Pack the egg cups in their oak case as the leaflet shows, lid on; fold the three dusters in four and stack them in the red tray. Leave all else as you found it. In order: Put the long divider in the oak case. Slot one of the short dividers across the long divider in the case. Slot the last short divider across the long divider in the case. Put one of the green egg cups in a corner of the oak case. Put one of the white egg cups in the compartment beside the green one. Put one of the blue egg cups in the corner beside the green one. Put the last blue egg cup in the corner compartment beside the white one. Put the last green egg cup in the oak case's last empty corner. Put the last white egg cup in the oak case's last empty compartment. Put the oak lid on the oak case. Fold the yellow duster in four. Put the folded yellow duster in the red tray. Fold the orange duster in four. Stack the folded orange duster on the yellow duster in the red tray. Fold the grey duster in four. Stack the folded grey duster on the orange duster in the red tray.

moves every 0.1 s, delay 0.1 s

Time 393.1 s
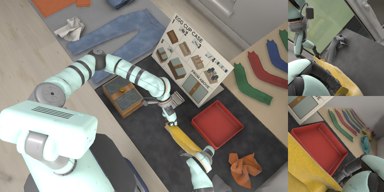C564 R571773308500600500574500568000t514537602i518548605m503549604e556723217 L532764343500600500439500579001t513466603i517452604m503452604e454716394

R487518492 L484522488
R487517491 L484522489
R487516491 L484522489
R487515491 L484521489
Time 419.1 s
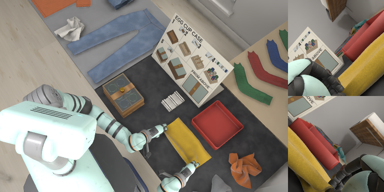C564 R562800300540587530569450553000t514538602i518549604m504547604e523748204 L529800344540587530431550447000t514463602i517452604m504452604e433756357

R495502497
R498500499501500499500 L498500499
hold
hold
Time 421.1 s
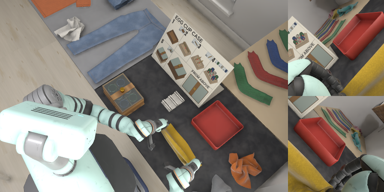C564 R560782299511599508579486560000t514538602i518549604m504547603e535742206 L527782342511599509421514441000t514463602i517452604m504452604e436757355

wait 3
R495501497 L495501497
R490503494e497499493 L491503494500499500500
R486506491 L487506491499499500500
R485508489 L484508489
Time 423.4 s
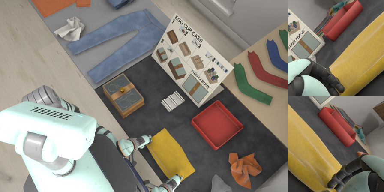C564 R541801284514598511578483560013t513527604i518552605m504553605e519744193 L508801328514599510422517440013t513473604i518447605m504447605e420760350

R498494499t500493500i500507500m500506500 L497494499t500508500i500493500m500493500
R498492499t500499500i500501500m499500500 L498492499t500502500i500499500m500499500
R498489499t500494500i500506500m500505500 L499490499t500506500i500494500m500494500
R499486500t500498500i500501500m500501500e504496498 L500486500t500501500i500498500m500499500
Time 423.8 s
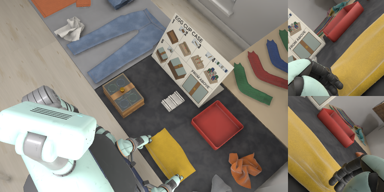C564 R540798284514598511578482560024t512521605i518558605m503557605e519744192 L507799327514599510422517440026t512480604i518442605m504441605e419760349

R501482502t500493500i500506500m500507500e507496500 L502481502t500507500i500493500m500493500
R504478504t500494500i500506500m500506500 L504478504
R510477508 L509477508
R513478510 L513478510e513499502
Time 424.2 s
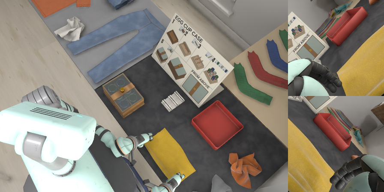C564 R541792284514598511578482560035t512516605i518563606m503563606e521742192 L508792328514599510422517440036t512485605i518436605m504436605e420760348

R508486507 L509486507
R502494503
L499498500
hold
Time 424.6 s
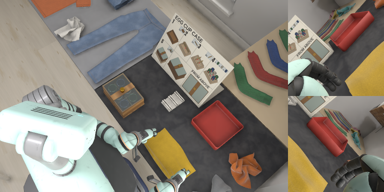C564 R545786287514598511578483560040t512513605i518566605m503565605e524742194 L512786331514599510422517440040t512487604i518434605m504434605e423760349

hold
R501500500498499500500
R503504499494496501500e504500503
R506509498490493501500e505501505
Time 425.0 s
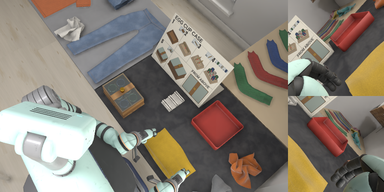C564 R545786287514599510578483561040t512513605i518566605m503565605e525742194 L512786331514599510422517440040t512487604i518434605m504434605e423760349

R510512497485488502500e507502509
R512513497481483504500e510502512
R512513498480479507500e512501515
R512510499481474509500e514500517
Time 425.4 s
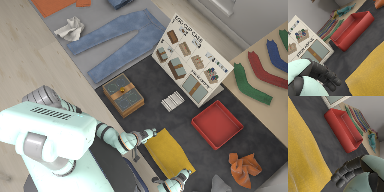C564 R549792285510599490566501575040t512513605i518566605m503565605e528743198 L512786331514599510422517440040t512487604i518434605m504434605e423760349

R512505502484470511500e515500518
R511498507489466512500e515499520
R509491511496464513500e515498520
R508486515502464513500e515497519
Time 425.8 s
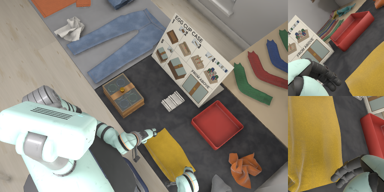C564 R555795286505595470524528593040t512513605i518566605m503565605e534743206 L512786331514599510422517440040t512487604i518434605m504434605e423760349

R507481518508465512500e514497519
R506477520513467510500e512497517 L499498500
R505476520516472507500e510497515
R504478518516478505500
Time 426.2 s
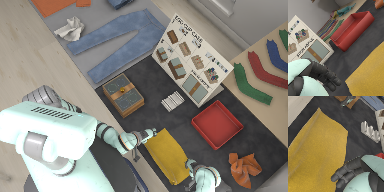C564 R558788294502598482469518593040t512513605i518566605m503565605e540741214 L512786331514599510422517440040t512487604i518434605m504434605e423760349

R503481514514484503500
R502486509509490502500
R500493504504495501500
R499497502
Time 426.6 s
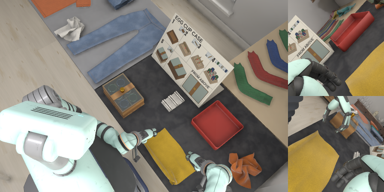C564 R560780301498600502445498584040t512513605i518566605m503565605e543740218 L512786331514599510422517440040t512487604i518434605m504434605e423760349

hold
hold
L501500501501504500500
R499499499501500500500 L503500502501508501500
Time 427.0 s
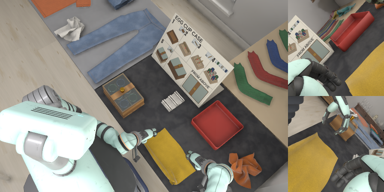C564 R560780301498600503444497583040t512513605i518566605m503565605e543740219 L512786331514599510422517440040t512487604i518434605m504434605e423760349

L505501504500512501500
L507502504500516501500
L507502504500517501500e510486534
L507501504500517502500
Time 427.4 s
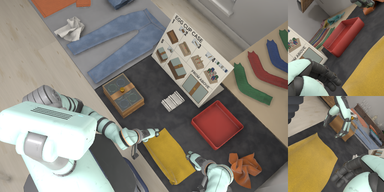C564 R560780301498600504444496583040t512513605i518566605m503565605e543740218 L514787332514599509412517455040t512487604i518434605m504434605e425757358

L507502504499517502500
R499498500 L507502504499517502500
L507501504500517501500
L507501504500518501500
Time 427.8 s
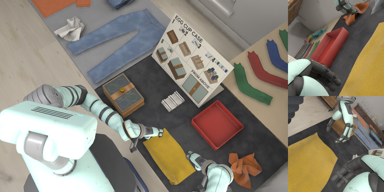C564 R560780301498600503444496583040t512513605i518566605m503565605e543740218 L518789334513599505403514479040t512487604i518434605m504434605e430750371

L508502504500518502500e515477526
L508502504500517502500e517476523
L507502504500517502500
L507501503499517502500
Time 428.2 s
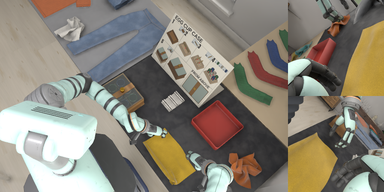C564 R560780301498600503444496583040t512513605i518566605m503565605e543740218 L522790335512599503401511505040t512487604i518434605m504434605e436741382

L508501504499517501500
R499499500 L508502504500517501500
R499503500 L507502504500517502500
R499508499 L507501503500517502500
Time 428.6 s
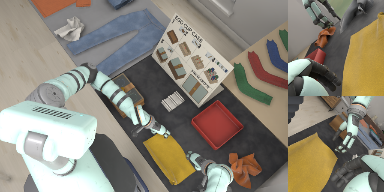C564 R560780301498600503444496583040t512513605i518566605m503565605e543740218 L525792337510600500405509531040t512487604i518434605m504434605e443731389

R499514499 L508501503500517502500
R499517499 L508502504500517502500
R499518500 L508503503500518502500
R499519500 L510504505500517502500
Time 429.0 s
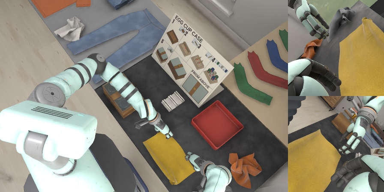C564 R560786301498600503444496583040t512513605i518566605m503565605e541742219 L529793338507600498417507555040t512487604i518434605m504434605e454719392

R499519499 L511504507501516502500e525485491
R499518499 L509504506501516502500e502515492
R498518500 L503506500499515501500e497523491
R498517500 L501508499499511500500
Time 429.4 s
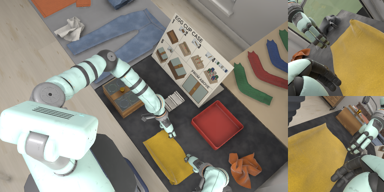C564 R560795301497600503444496583040t512513605i518566605m503565605e538745221 L534796341503600498433504574040t512487604i518434605m504434605e465712390

R499513499 L499512500500506500500
R499509500 L499514499
R499504500 L499508499
hold
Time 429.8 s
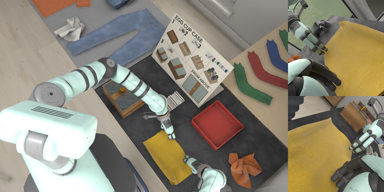C564 R560802301498600503444496583040t512513605i518566605m503565605e536747223 L534801341503600497441504581040t512487604i518434605m504434605e464720386

hold
hold
R499499500 L499499500
R499501500 L499500500
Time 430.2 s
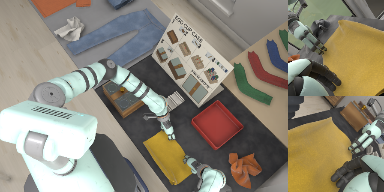C564 R560802301498600503444496583040t512513605i518566605m503565605e536747223 L534802341503600497441504581040t512487604i518434605m504434605e464720385

R499501500 L499500499
R499501500 L499500499
R499502500 L499500500
R499502499 L499500500
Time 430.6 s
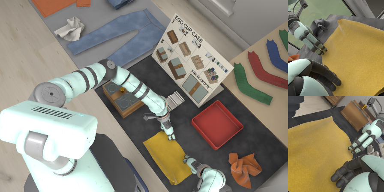C564 R560803301498600503444496583040t512513605i518566605m503565605e535747224 L534803341503600497441504581040t512487604i518434605m504434605e464721385

R499502500t500503500i500498500m500499500 Lt500497500i500502500m500501500
R499502500500500500500t501508499i500495499m500497499 L500501499t501492499i500505499m500502499
R498502501t501513498i500492499m500495499 Lt500499500i500501500m500501500
R498501501t502519496i500489498m500494498 L500501498t501494500i500503500m500502500
